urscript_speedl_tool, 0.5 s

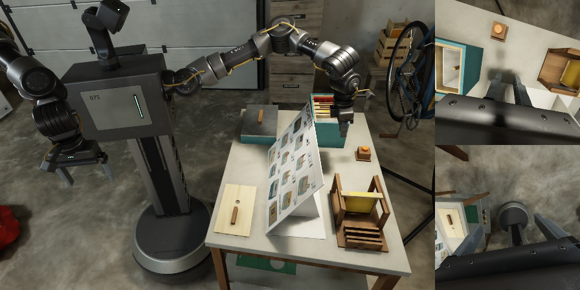R -415 536 537, 0 100 0, -100 0 -4, 110. L 400 675 827, 14 99 -2, -19 1 -98, 27. Base. Camera 846, -7 64 77, 99 10 0

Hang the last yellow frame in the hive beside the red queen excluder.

speedl(in_tool([0.000, 0.000, 0.000, 0.00, 0.00, 0.00]), a=5) # right
rq_move(0) # right
speedl(in_tool([0.021, 0.162, 0.005, 0.00, -0.11, 0.00]), a=5) # left
rq_move(193) # left
set_base([0.000, 0.000, 0.000])
